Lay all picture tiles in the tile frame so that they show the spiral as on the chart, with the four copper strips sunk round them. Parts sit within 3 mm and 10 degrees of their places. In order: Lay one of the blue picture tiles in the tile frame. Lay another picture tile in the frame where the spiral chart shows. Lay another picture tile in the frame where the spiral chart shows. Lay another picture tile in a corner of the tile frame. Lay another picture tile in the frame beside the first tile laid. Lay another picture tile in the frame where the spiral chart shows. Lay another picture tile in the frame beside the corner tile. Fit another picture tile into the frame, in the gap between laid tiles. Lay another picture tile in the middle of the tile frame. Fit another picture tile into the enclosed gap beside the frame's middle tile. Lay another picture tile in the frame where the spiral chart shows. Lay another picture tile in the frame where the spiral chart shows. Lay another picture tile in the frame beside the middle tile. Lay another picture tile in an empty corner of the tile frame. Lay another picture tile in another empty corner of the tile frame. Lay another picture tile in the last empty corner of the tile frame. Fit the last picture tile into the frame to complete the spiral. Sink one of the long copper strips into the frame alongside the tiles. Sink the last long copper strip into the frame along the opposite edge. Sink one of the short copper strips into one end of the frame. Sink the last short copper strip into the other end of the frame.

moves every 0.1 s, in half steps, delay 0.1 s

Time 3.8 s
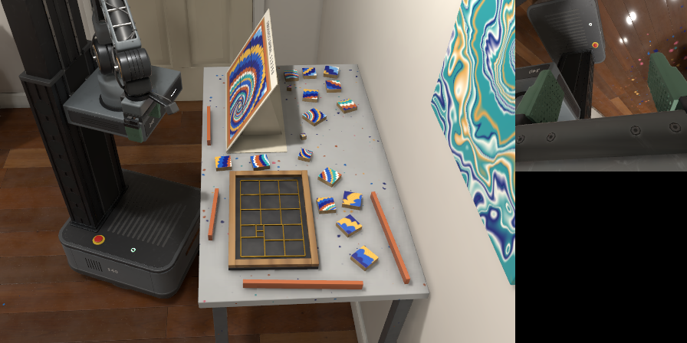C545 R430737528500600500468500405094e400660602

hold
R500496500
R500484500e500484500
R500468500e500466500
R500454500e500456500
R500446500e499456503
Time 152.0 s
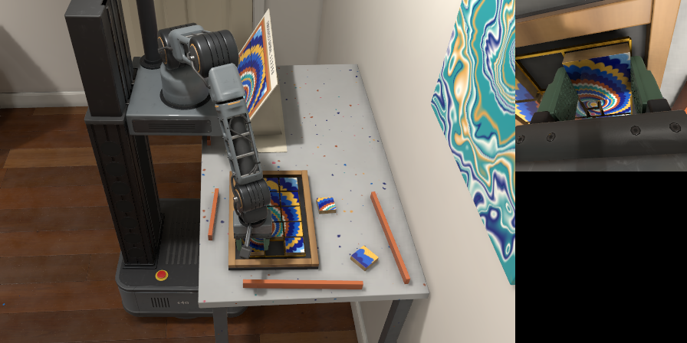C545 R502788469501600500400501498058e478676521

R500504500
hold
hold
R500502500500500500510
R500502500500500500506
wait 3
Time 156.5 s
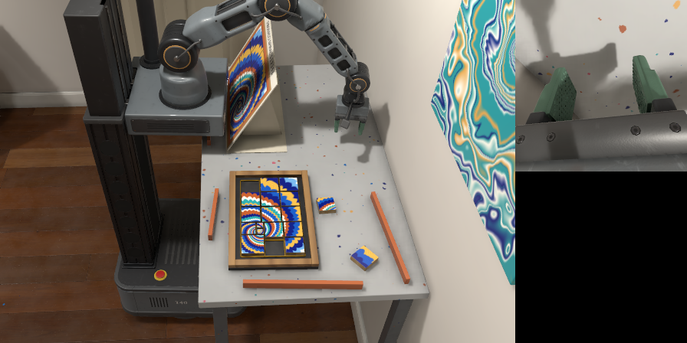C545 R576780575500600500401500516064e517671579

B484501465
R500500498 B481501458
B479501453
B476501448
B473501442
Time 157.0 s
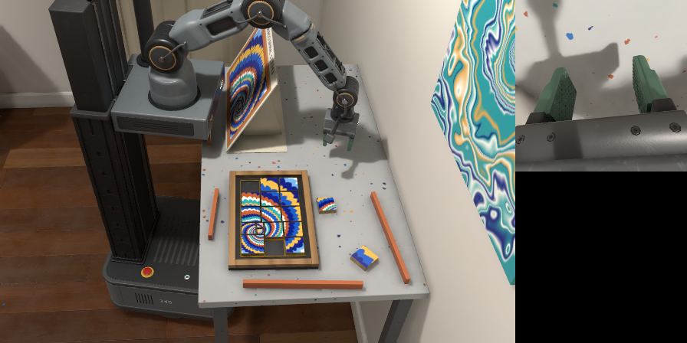C545 R565780557500600500404500529064e507671569

R497498499 B471502436
B469502431
R499500498500502500500 B467502427
R500500500 B465502425
B463503420
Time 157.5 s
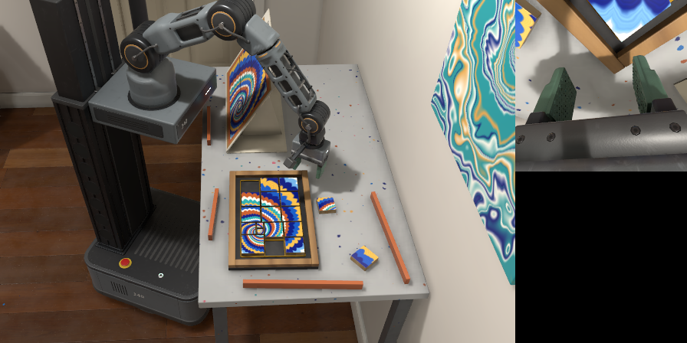C545 R539780529500600500414500551064e485671555

B462503418
B462503416
B461503415
B460503414
B460504414
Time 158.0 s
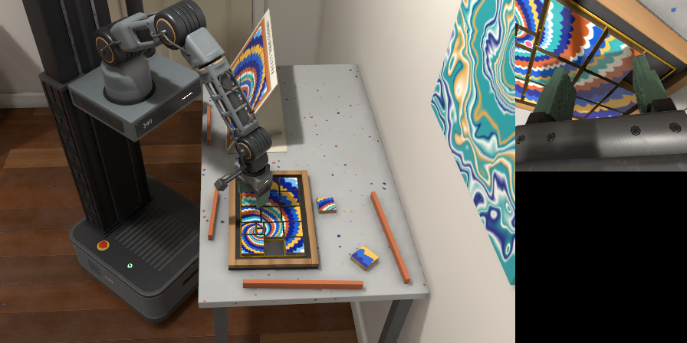C545 R498780504500600500434500575064e454671544

B460504413
B461504415
B461503418
B463503420
B464503422
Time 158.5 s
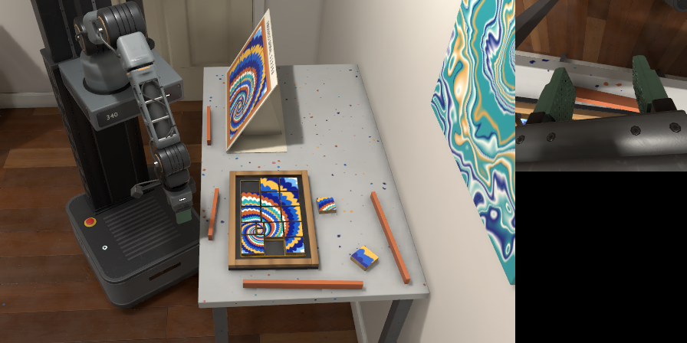C545 R448780492500600500461500592064e419671545

B465503424
B467503428
B469503433
B471503438
B473502444
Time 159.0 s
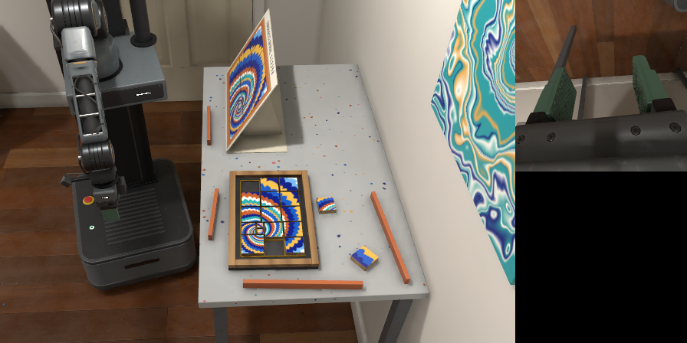C545 R403780495500600500488500599064e390671553

B475502449
R502500500 B478502453
B481502458
B484501466
R502500500 B487501473
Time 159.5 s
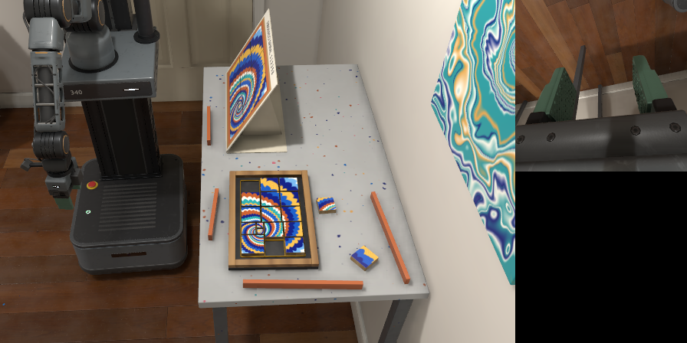C545 R375780504500600500506500600064e373671564

R502500500 B491501478
B494501484
R502500498500498500500 B497501491
R502500500 B501501498
B508501506
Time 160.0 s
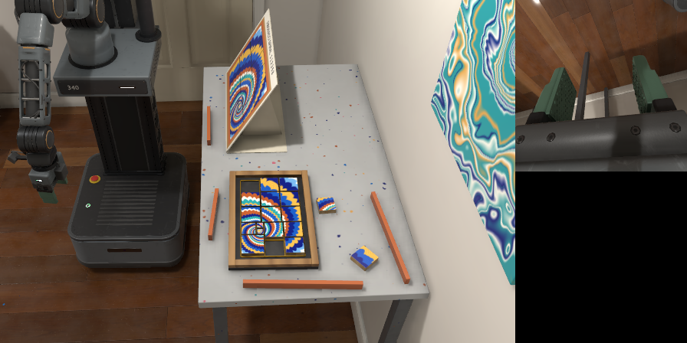C545 R365780509500600500513500599064e367671569

B517501515
B526501523
R502502498 B534502528
B541502534
B548502542
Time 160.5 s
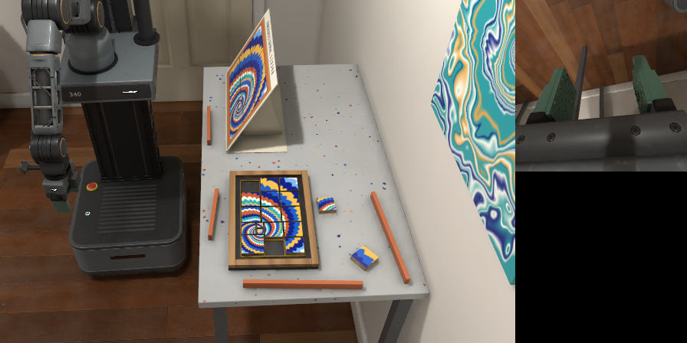C545 R380780497500600500502500600064e378671554

R502500498 B555502549
B560503557
R502500500 B564503563
B568504567
B570504570
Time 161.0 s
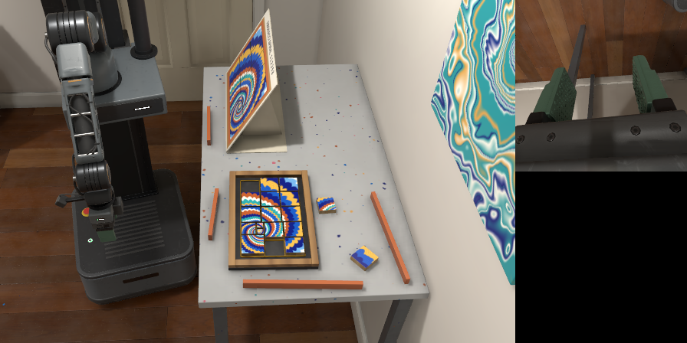C545 R417780472500600500481500598064e404671526

B571504571
B571504572
B572505573
B569505572
B567504567
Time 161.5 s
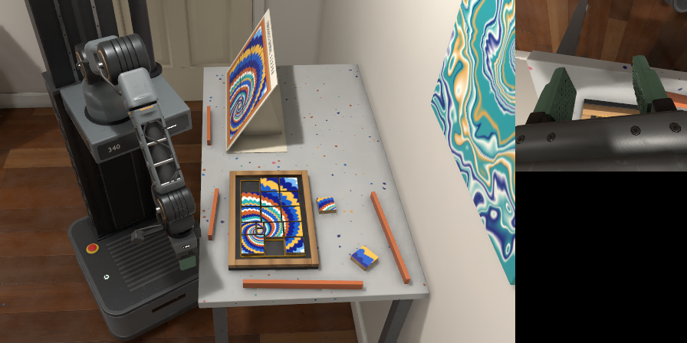C545 R464780454500600500457500591064e434671506

B563504563
B558503559
B553503554
B547502546
B540502539
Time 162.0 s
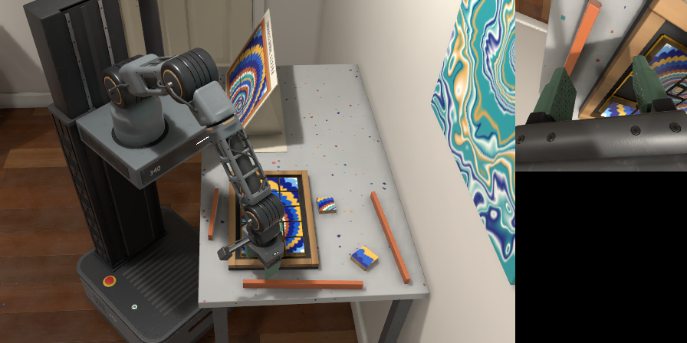C545 R512780449500600500437500578064e470671492

B533501531
B524501523
R499500499 B515500514
R496498499 B507500506
hold
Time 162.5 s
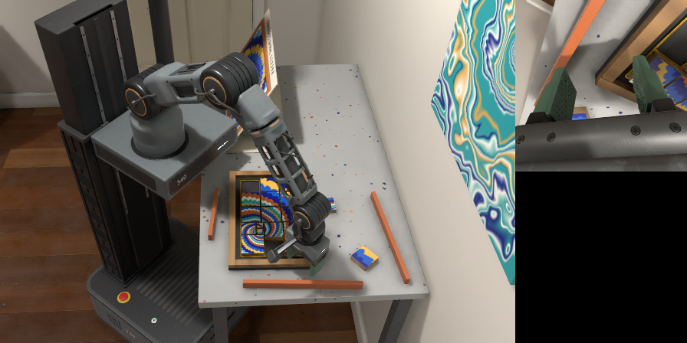C545 R535780450500600500429500571064e488671489

hold
R500500500
hold
hold
hold
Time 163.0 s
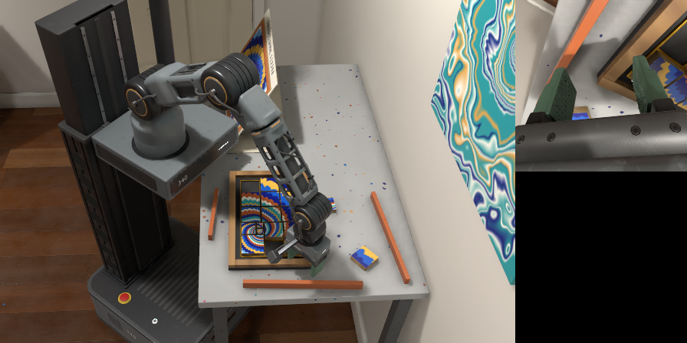C545 R534780450500600500429500571064e488671488

hold
hold
hold
R514500503
R533498509500502500500
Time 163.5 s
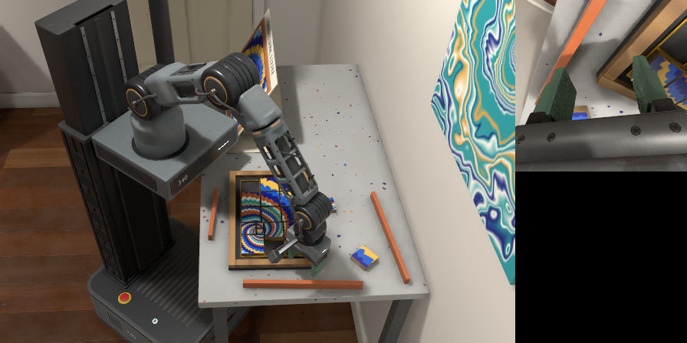C545 R535780450500600500429500570064e489671488

R564500518500504500500
R588500524500504500500
R604502528500504500500
R609502528500506500500
R606504528500506500500
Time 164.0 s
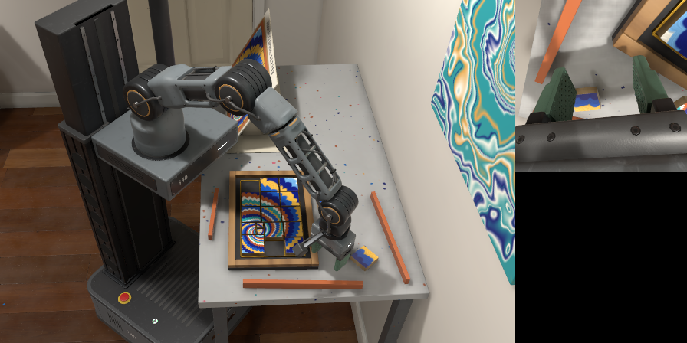C545 R555780456500600500431500573064e499682493

R599508527500504500500
R572510520
R547508512500502497500
R523504505
hold
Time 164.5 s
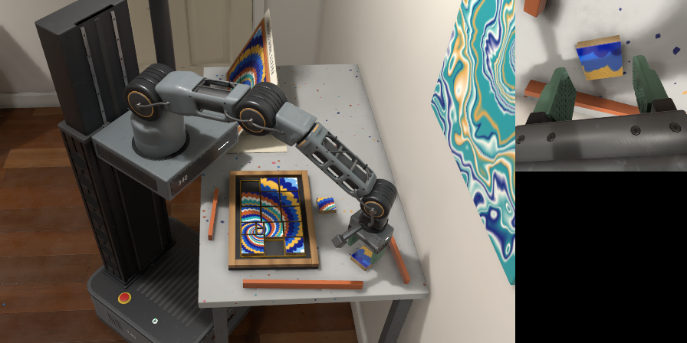C545 R574781461500600500434500575064e506697496

hold
R499500499
hold
hold
R499516501
R496530504
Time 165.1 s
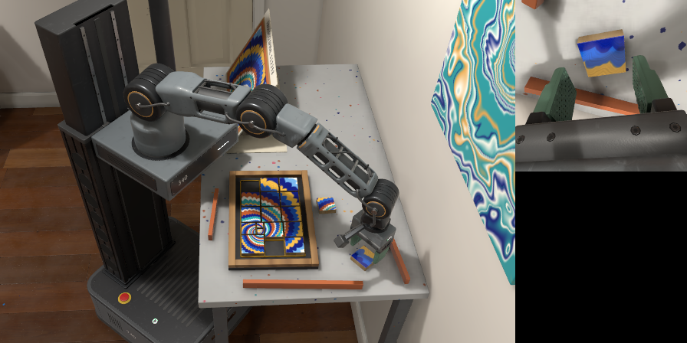C545 R575781461501600500434500575064e506697496

R497538503
R499532501
R500522500
R500512500
hold
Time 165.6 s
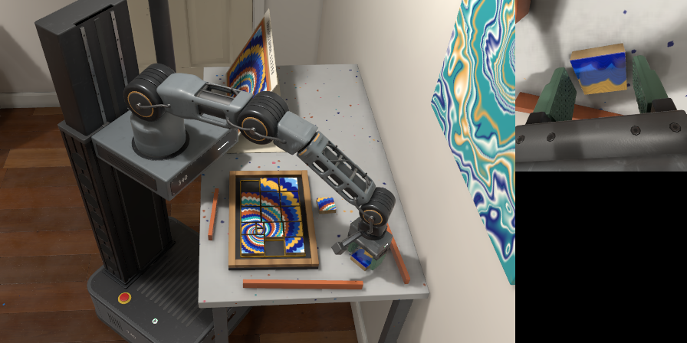C545 R575789462501600500434500575064e507702496

hold
R500500500499500501482
hold
hold
hold
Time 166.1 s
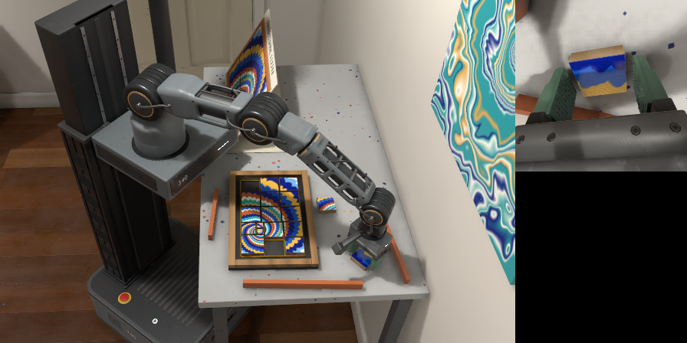C545 R575790462500600499434500575060e507703496

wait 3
R500500500500500500494
hold
hold
R500482500
R499464501
R489450509500496500500
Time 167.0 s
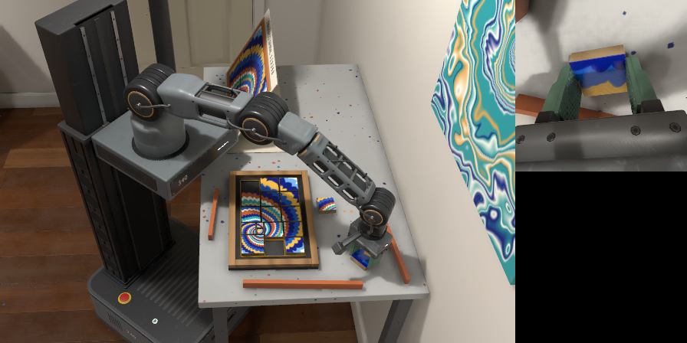C545 R575789462500600499434500575051e507702496

R473452522500492500500
R450464543500484500500
R426482562501476501500
R412494573501470501500
R406498576501468501500
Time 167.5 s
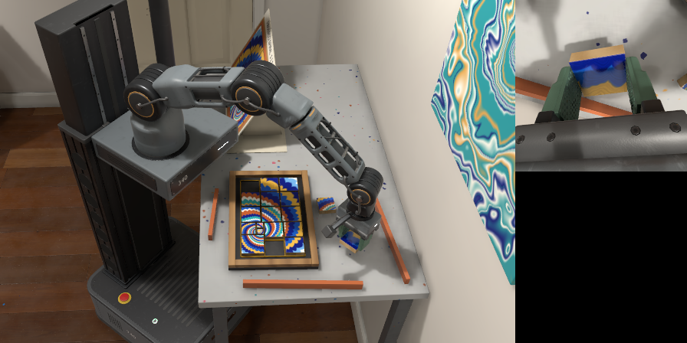C545 R565779470500600499426501567051e502681500

R405500578501468501500
R403500579501468501500
R405500580500468500500
R406500579500468500500
R405500578500468503500
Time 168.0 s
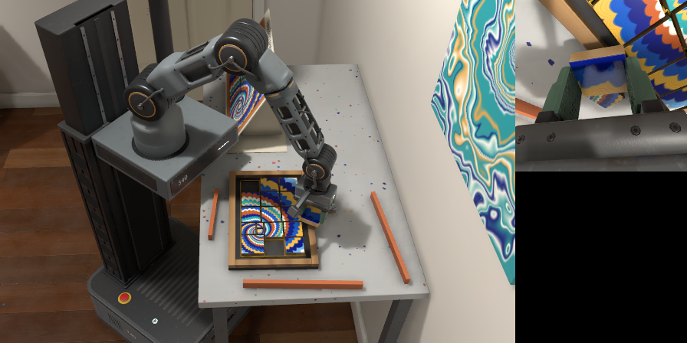C545 R540779491501600499410501543051e493661509

R405500578500468503500
R405500578501468501500
R405502578501468501500
R409506576500468500500
R419508569500472500500
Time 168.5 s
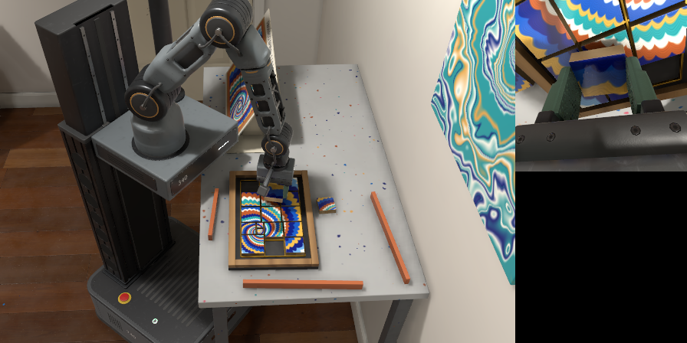C545 R514779511500600499401500515051e486651519

R440510550501480501500
R461510532501488501500
R480506514501494501500
R493502504
hold
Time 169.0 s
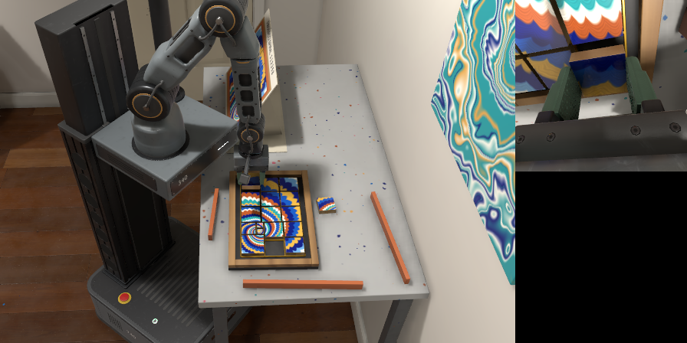C545 R500782523500600500400500498051e485649525

hold
hold
R500508500499500499500
R499518501
R499522501
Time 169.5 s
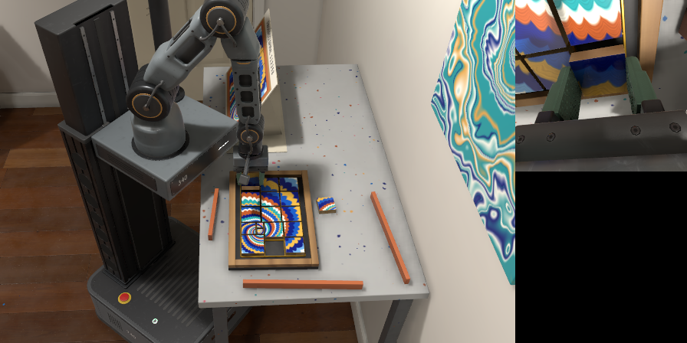C545 R500783523500600499400500498051e485650525

R500518500
R500512500
R499508501
hold
hold
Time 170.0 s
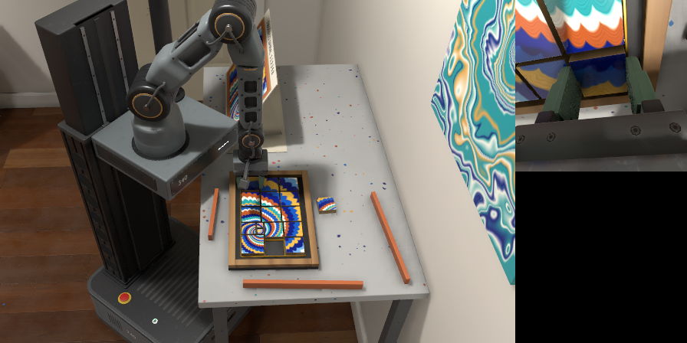C545 R500787523500600500400500498051e490653524

R500500500
hold
R500500500500500500510
R500500500500500500506
hold
hold
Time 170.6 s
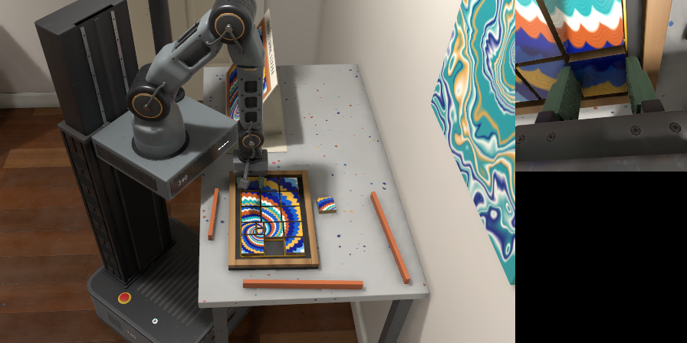C545 R500787523500600500400500498051e490653524

hold
hold
hold
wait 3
R500486500
R501474499499502499505
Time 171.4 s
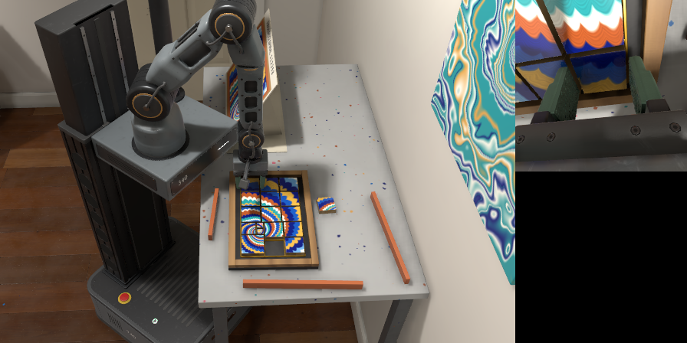C545 R500787523500600500400500498057e490653524

R514470494500510500500
R532474490500526500500
R565484482500550500500
R590494473500570500500
R607500467500584500500
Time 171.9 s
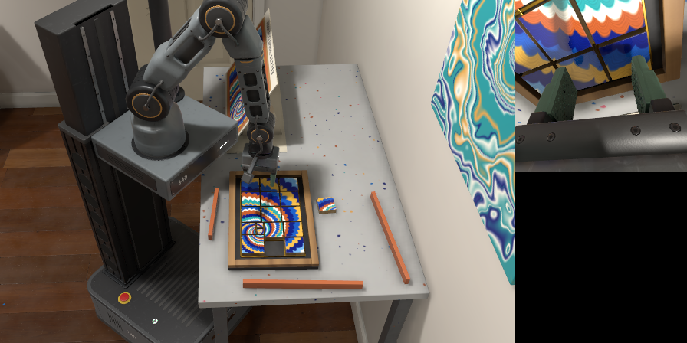C545 R510780521501600499403501524062e485649525

R614502466501590499500
R616502467501590499500
R616502467500590500500
R613504467500588500500
R601506470500580500500
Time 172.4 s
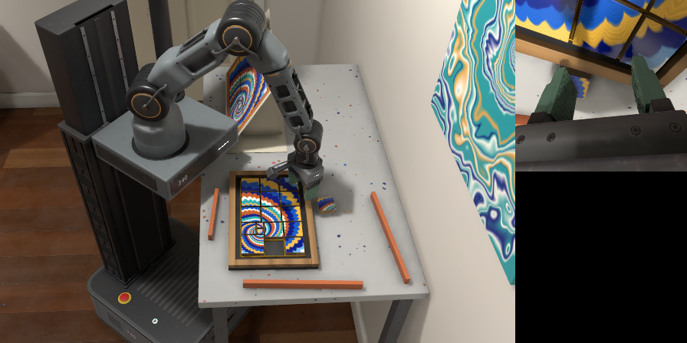C545 R540780512500600500451500587062e494658521

R575508478499562499500
R546508487499538499500
R520504494499518499500
hold
R500500500
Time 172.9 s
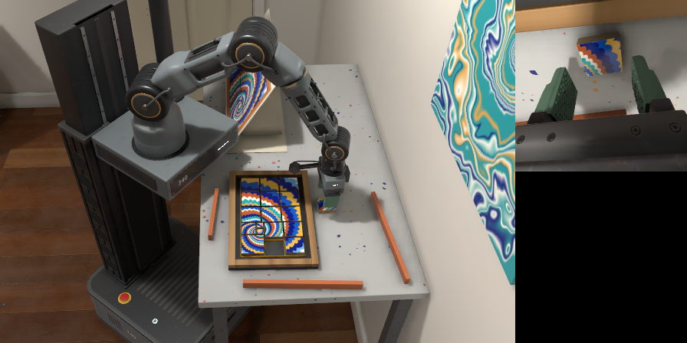C545 R554782508500600500489500599062e501668518

hold
R500504500
R499516501
R499528501
R499534501
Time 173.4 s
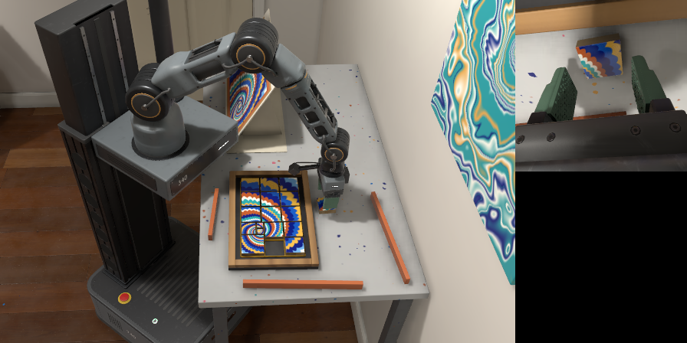C545 R554784508500600499489501599062e502668518

R500532500
R500522500
R500512500
hold
hold
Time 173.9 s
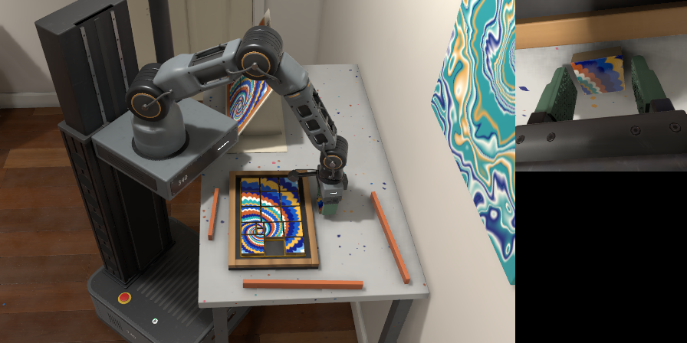C545 R554790508500600499489501599062e504673518

R500500500501500499480
hold
R500500500500500500500
hold
hold
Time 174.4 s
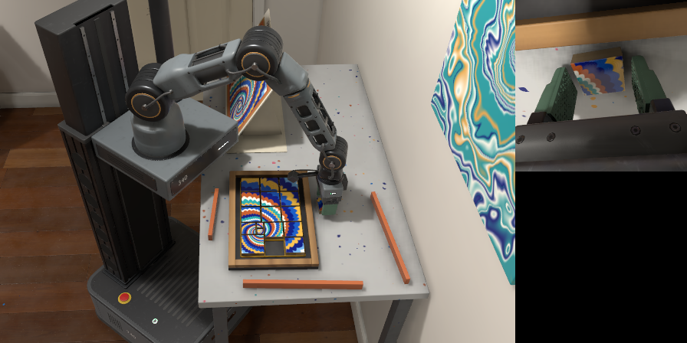C545 R554790508500600500489500599058e504673518

hold
hold
hold
R500500500500500500493
R500500500500500500504
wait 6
R501482499
R500464497500498500500
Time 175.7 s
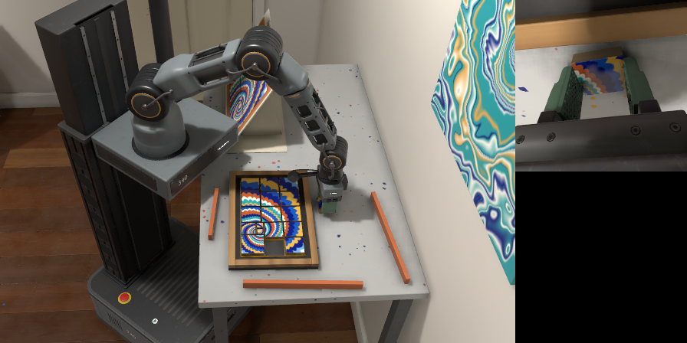C545 R554790508500600500489500599047e505673518

R494450494500490500500
R490452490500476500500
R483466480501456501500
R474484472501438501500
R467496465500426500500
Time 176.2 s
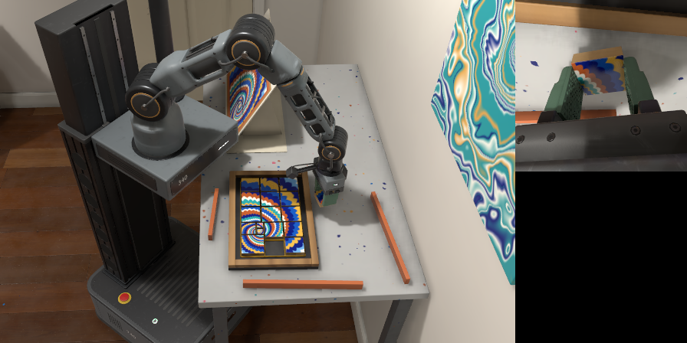C545 R551780505500600500466500594047e499665517

R466498464500420500500
R464500465500420500500
R467500465500420500500
R466500464500420500500
R466500464500420500500
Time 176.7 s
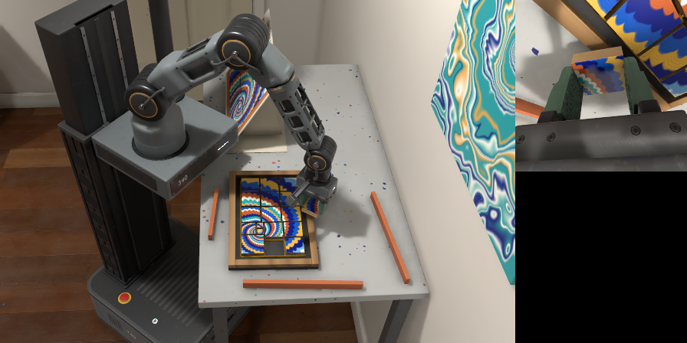C545 R542779496500600500412500548047e495662512

R466500464500420500500
R467500465500420500500
R464500465499420501500
R466500464499420501500
R467500465500420500500
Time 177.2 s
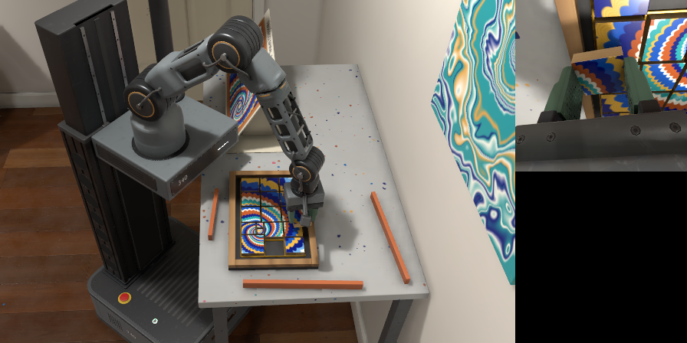C545 R533779486500600500403500477047e491660507

R467500465500420500500
R467500465500420500500
R466500467500420500500
R467500465500422500500
R467502465500422500500
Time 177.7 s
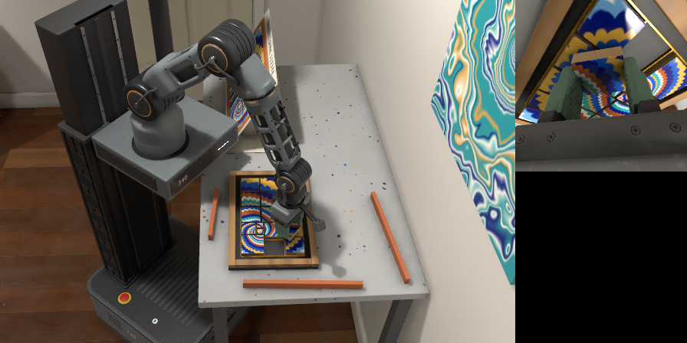C545 R524780477500600500443500418047e487659501

R468506466500424500500
R471508469500430500500
R477510478500448500500
R486510486500468500500
R494506494499484501500
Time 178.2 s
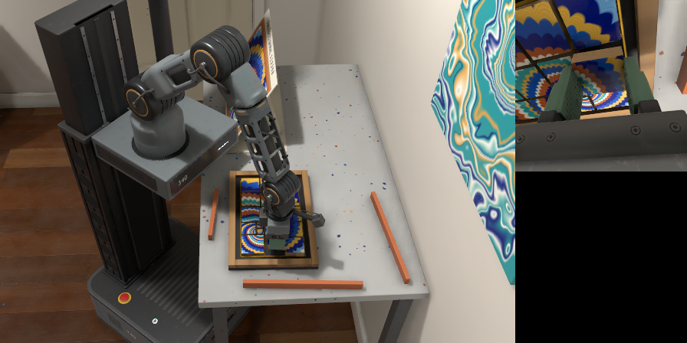C545 R517782469500600500498500400047e483659496

hold
hold
hold
R499508499501500499500
R497516500
R497520500
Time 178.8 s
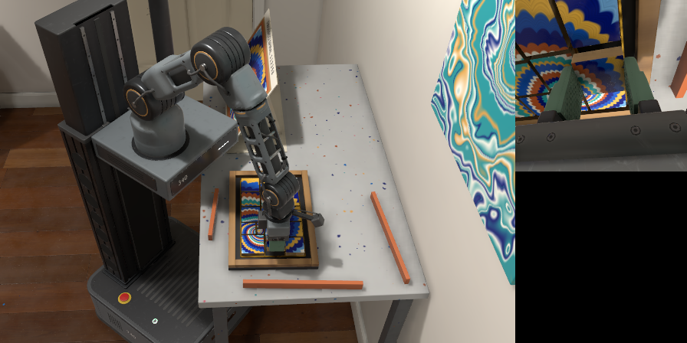C545 R517782469500600500502500400047e484660495

R500518500
R500512500
hold
R500502500
hold
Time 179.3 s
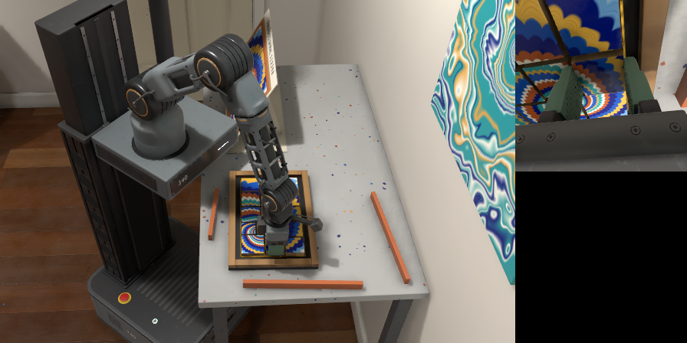C545 R517786469500600500502500400047e485663493

R500500500
hold
R500500500500500500510
R500500500500500500506
hold
hold
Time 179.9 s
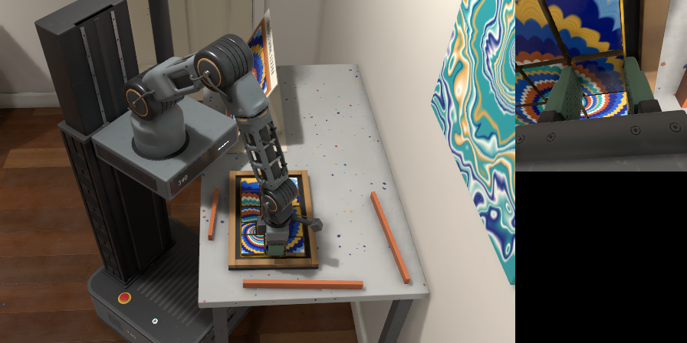C545 R517787469500600500502500400051e485663493

hold
hold
hold
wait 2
R500486500
R500474497500500500472
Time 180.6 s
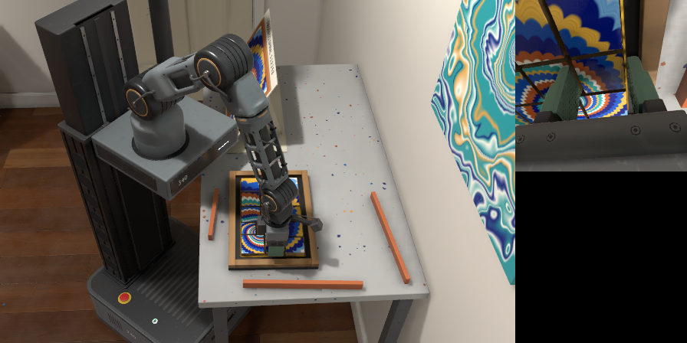C545 R517786469500600500502500400053e485663493

R508468486
R519472469
R536484440
R548492416500502500500
R557490404500504500500
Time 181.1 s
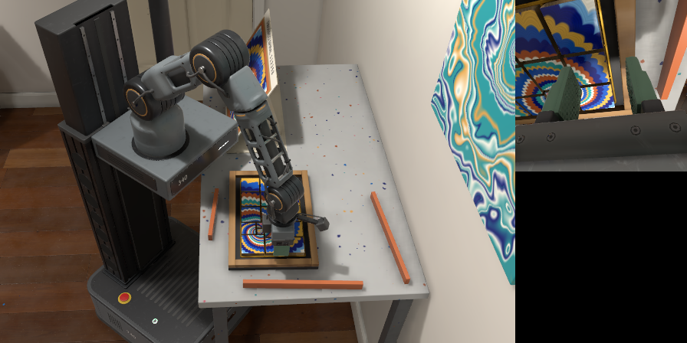C545 R521780462500600500502500400046e483661493

R557484407500504500500
R543486430
R528490454499502499500
R512494479
hold
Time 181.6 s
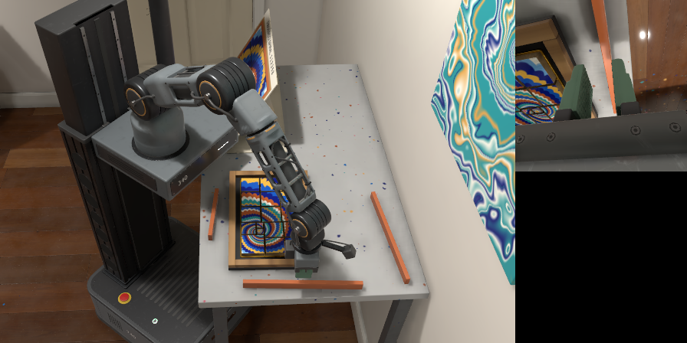C545 R533776441500600501500501400025e486672485

hold
hold
R499524501
R499546501
R500554503
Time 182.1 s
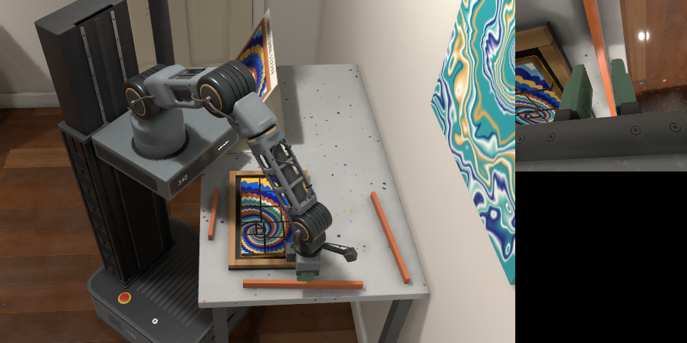C545 R533780441500600500499500400025e487673484

R501546501
R499532501
R499518499
hold
R500502500
